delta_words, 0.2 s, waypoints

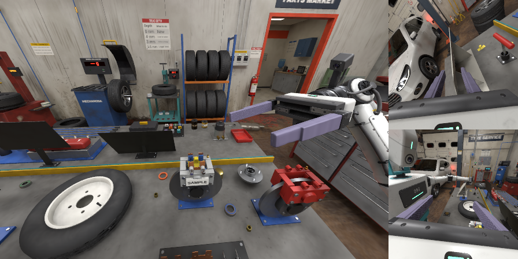R 120 121 242, -95 17 -26, -24 13 96, 128. L -864 332 205, -83 46 -30, -4 50 87, 50. Base. Head -5 29. Camera 1388, 0 48 88, 100 0 0

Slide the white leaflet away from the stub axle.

R right 0 tipaway 0 L left 6 down 3 near 2 tipaway 0 B500500500
